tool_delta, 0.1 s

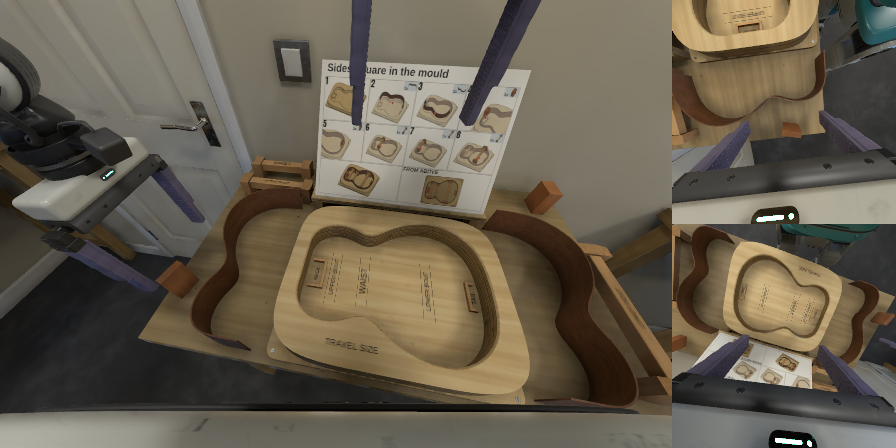R 96 125 283, 0 100 0, -100 0 0, 128. L -278 320 215, 10 99 -2, -15 -1 -99, 128. Base. Head 0 50. Camera 481, 0 77 64, 100 0 0

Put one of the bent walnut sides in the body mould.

R500500501 L505498501501498499500
